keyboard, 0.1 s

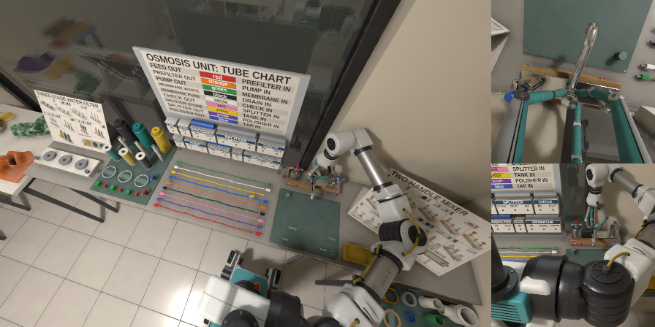R 345 880 448, 0 100 3, -83 -2 56, 22, tips 0 -21 198, 11 3 197, -9 16 198. Base. Camera 974, 0 86 51, 100 0 0

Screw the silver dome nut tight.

> x15
